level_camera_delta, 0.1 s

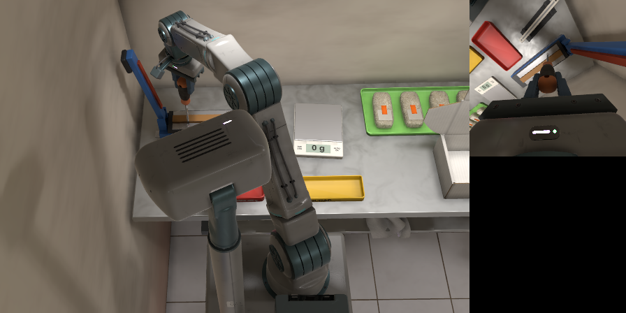R -175 1206 1001, -2 100 3, -85 -3 52, 31. Base. Camera 2315, -3 84 54, 100 3 0

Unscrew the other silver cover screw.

R500499499498558500491 B500500500
